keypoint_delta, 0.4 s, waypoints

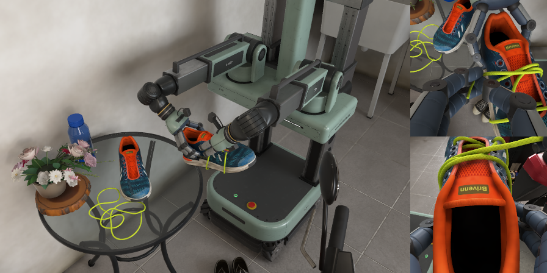R -9 879 1002, 70 62 -36, -45 0 -89, 74, tips 0 -48 145, 12 43 146, -12 42 147. L 11 814 917, -47 76 45, 69 0 72, 0, tips 0 2 145, 12 -3 147, -12 -1 146. Camera 1758, 0 64 77, 100 -1 0

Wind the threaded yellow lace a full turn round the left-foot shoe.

R482473560471518449451523499t500526496i500478496m500478497 L435497532512500510510500513t500478486i500518490m500516492
